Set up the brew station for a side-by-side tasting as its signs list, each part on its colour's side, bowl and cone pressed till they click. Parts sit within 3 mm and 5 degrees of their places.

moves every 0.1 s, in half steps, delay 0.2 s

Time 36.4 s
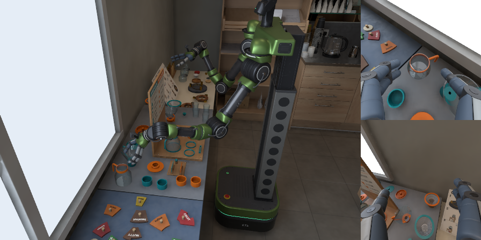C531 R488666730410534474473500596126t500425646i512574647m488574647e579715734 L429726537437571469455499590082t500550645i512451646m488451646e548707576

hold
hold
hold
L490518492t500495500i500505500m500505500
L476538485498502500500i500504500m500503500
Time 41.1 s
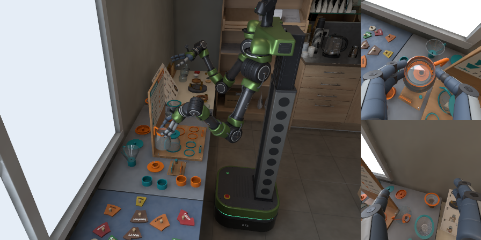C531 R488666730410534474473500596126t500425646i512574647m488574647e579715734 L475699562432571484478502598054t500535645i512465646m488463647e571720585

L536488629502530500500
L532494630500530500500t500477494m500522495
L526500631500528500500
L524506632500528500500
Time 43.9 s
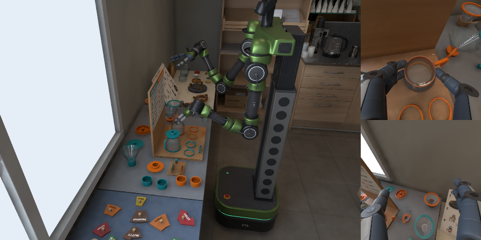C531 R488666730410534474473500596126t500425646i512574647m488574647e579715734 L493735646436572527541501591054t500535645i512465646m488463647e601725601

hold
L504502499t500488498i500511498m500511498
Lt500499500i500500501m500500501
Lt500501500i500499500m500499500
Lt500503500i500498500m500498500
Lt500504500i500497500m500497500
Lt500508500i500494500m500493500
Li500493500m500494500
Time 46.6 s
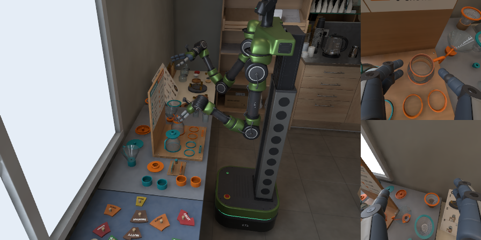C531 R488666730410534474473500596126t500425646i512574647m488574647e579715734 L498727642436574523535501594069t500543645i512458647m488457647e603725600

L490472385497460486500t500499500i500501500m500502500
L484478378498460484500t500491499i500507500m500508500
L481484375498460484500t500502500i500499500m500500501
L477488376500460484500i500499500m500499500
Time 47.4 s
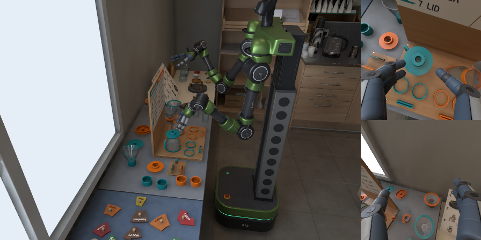C531 R488666730410534474473500596126t500425646i512574647m488574647e578715734 L494719604447584496492500600061t500539645i512461647m488461647e592725600

L459518386507462476500
L451528396509464475500
L445538404510466473500
L436552418512470473500
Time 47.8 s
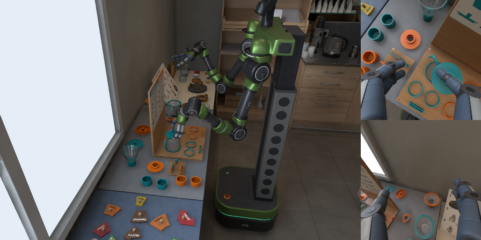C531 R488666730410534474473500596126t500425646i512574647m488574647e579715734 L486722580463592487466500594062t500540645i512461647m488461647e579723595

L430564430514472470500
L424576446518476469500
L421582459518480471500
L428578472517486476500
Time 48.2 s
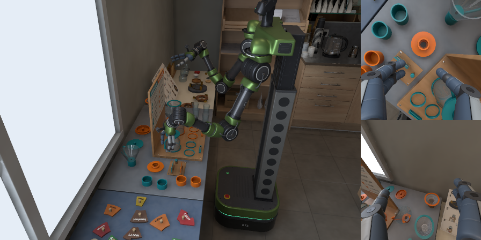C531 R488666730410534474473500596126t500425646i512574647m488574647e579715734 L474732565483598489449500586062t500540645i512461647m488461647e565718587

L441566483514490480500
L464540494510494490500
hold
L499502502
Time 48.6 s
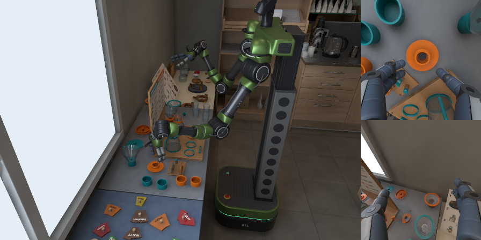C531 R488666730410534474473500596126t500425646i512574647m488574647e579715734 L462746560500600499441501581062t500540645i512461647m488461647e551710580

hold
hold
hold
hold
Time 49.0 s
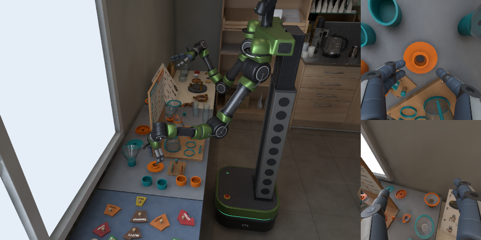C531 R488666730410534474473500596126t500425646i512574647m488574647e579715734 L461747560500600500441500580062t500540645i512461647m488461647e549709580

hold
L500498502
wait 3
L501514498t500496500i500504500m500504500
L499530496t500495500i500505500m500505500
L499542496498500500500t500499500i500501500m500501500
L500544498t500495500i500504500m500504500
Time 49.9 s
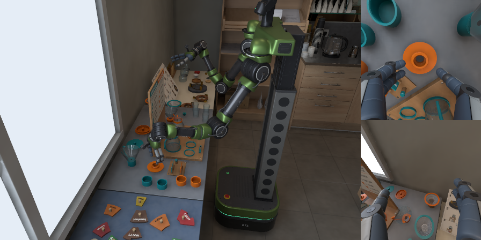C531 R488666730410534474473500596126t500425646i512574647m488574647e579715734 L461748560500600500441500581061t500540645i512461647m488461647e549709580

L502542500t500498500i500502500m500502500
L502534500t500495500i500504500m500504500
L502520500t500501500i500501500m500501500
Lt500501500
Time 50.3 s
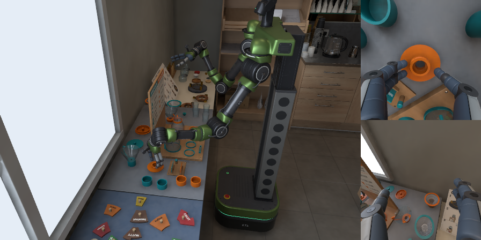C531 R488666730410534474473500596126t500425646i512574647m488574647e579715734 L460756560500600500441501581052t500535645i512465647m488465647e550709580

Lt500496500i500504500m500504500
Li500505500m500505500
hold
Lt500495500i500505500m500505500
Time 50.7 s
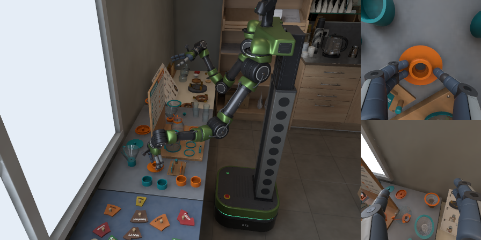C531 R488666730410534474473500596126t500425646i512574647m488574647e579715734 L460758559500600499441500581050t500534645i512467647m488467646e550709580

Lt500495500i500499500m500505500
Lt500499500i500501500m500501500
Lt500495499i500504499m500503499
Lt500491497i500509498m500508498
Lt500487496i500512497m500511497
Lt500488497i500511498m500510498
Lt500488497m500510498
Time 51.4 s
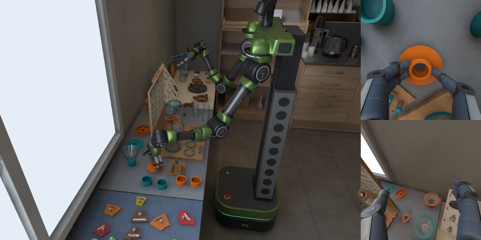C531 R488666730410534474473500596126t500425646i512574647m488574647e579715734 L460758559500600499441500581041t500529645i512471646m488471646e550709580

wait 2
L509472502500498500500
L517442504500494500500
L535410510500488500500
L554396518500484500500
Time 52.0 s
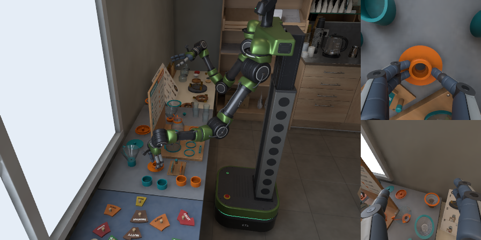C531 R488666730410534474473500596126t500425646i512574647m488574647e579715734 L461756560500600499440501580040t500529645i512471646m488472646e550709580

L566390530500484500500
L567390540500484500500
L560396556501484498500
L552404572501484498500
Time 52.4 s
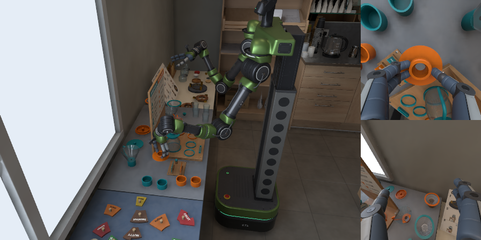C531 R488666730410534474473500596126t500425646i512574647m488574647e579715734 L470738563499600499433500574040t500529645i512471646m488472646e555713582

L540416591501488498500
L531430606500492500500
L523448618500494500500
L521462625
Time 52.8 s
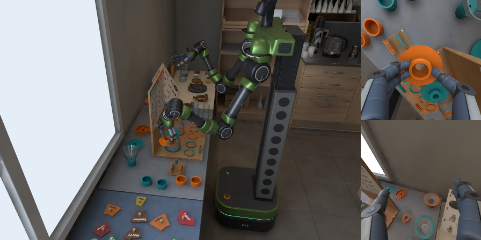C531 R488666730410534474473500596126t500425646i512574647m488574647e579715734 L479721577500600499427501568040t500529645i512471646m488472646e558715587

L518476629502500500500
L518486629502504500500
L518496629502506500500
L521504628500508500500
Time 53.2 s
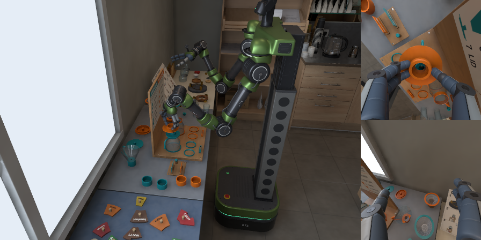C531 R488666730410534474473500596126t500425646i512574647m488574647e579715734 L482715599500600499426501567040t500529645i512471646m488472646e559717595

L524510630500510500500
L527516627500512500500
L529524625502514500500
L529530618502516500500
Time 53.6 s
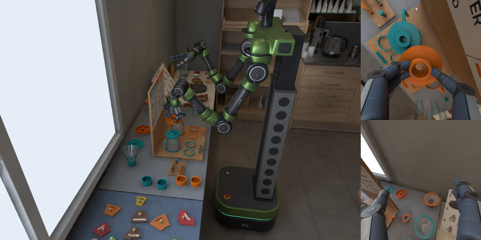C531 R488666730410534474473500596126t500425646i512574647m488574647e579715734 L486716623500600498429501571040t500529645i512471646m488472646e561718604

L527536598502520500500
L521538573502520501500
L513528538502514501500
L507514515
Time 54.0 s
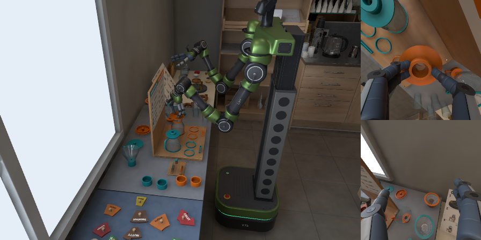C531 R488666730410534474473500596126t500425646i512574647m488574647e579715734 L491722643500600499437501578040t500529645i512471646m488472646e566719610

hold
hold
hold
hold
hold
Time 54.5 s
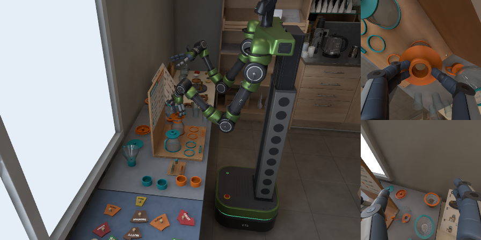C531 R488666730410534474473500596126t500425646i512574647m488574647e579715734 L492725647500600499441500581040t500529645i512471646m488472646e568720611

L503498495
hold
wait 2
L500504498
L500510498500500498500
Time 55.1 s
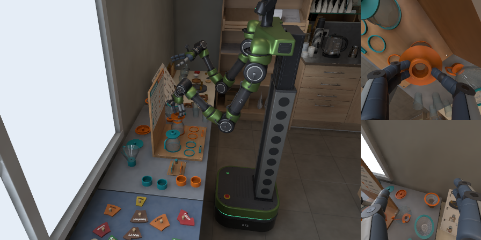C531 R488666730410534474473500596126t500425646i512574647m488574647e579715734 L492725646500600500441500581040t500529645i512471646m488472646e569720611

L500516498
L501518498
L502520500
L502518500
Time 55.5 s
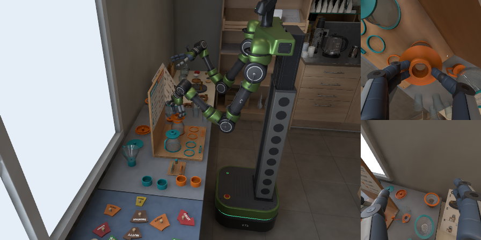C531 R488666730410534474473500596126t500425646i512574647m488574647e579715734 L492727646501600499441501581040t500529645i512471646m488472646e569720611

L502512500
hold
hold
L501500498t500491498i500508498m500507498
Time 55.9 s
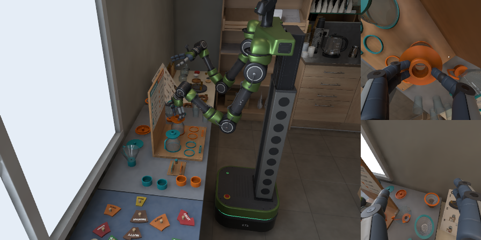C531 R488666730410534474473500596126t500425646i512574647m488574647e579715734 L492729646501600499441501581040t500529645i512471646m488472646e571721610

L501496498t500497500i500503500m500503500
L501494498t500501500i500499500m500499500
L502492500t500502500i500498500m500498500
L502492500t500503500i500497500m500497500
Lt500504500i500496500m500496500
Lt500505500i500494500m500494500
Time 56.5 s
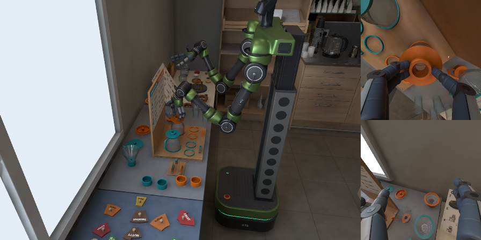C531 R488666730410534474473500596126t500425646i512574647m488574647e579715734 L492729646501600499441501581044t500531645i512470647m488470646e570721610

Lt500505500
hold
L501496498
L502478500500502500500
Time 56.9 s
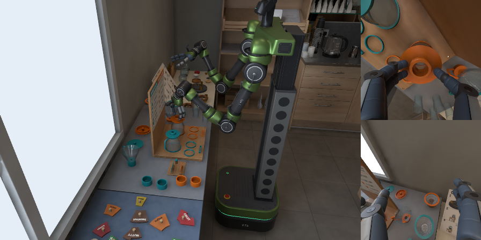C531 R488666730410534474473500596126t500425646i512574647m488574647e579715734 L492728646501600499441501581054t500536645i512464647m488465646e570721610

L505460505500506500500
L519456528501518498500
L533464556503530497500t500496500i500504500m500504500
L546484586501536498500t500495500i500505500m500505500
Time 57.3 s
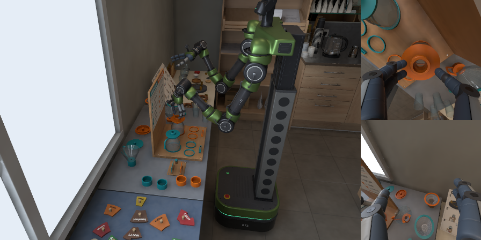C531 R488666730410534474473500596126t500425646i512574647m488574647e579715734 L492724647501600499443501582056t500537645i512464647m488464646e568720611

L551504603500538500500i500505500
L548522612499538502500t500496500i500505500m500505500
L540532612499538506500t500497500i500503500m500502500
L530542612501540506500m500502500
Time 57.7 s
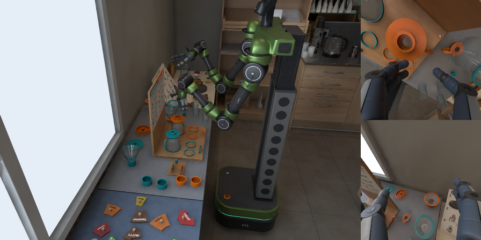C531 R488666730410534474473500596126t500425646i512574647m488574647e579715734 L500722663502600499462501593048t500533645i512468647m488468646e567719616

L519550610501542506500t500496500i500503500m500503500
L509558609501542504500t500500501i500501500m500500501
L502562606502542501500t500495499i500504499m500504499
L497566603502542500500t500501500i500499500m500499500
